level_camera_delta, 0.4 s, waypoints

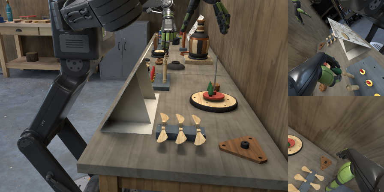R 179 89 789, 0 100 0, 99 0 -12, 96, tips 15 -12 123, 21 106 124, 4 106 125, -13 107 122, -28 104 102. L 113 240 1345, 0 100 1, 2 -1 100, 19, tips 15 -28 125, 25 -61 126, 6 -61 125, -10 -41 60, -22 -40 55. Base. Camera 464, 0 36 93, 100 -1 0

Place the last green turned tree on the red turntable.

R500500500500500500500 L569474432500500500486t501495499i499505499m500502499r500501501l500500500 B500500500
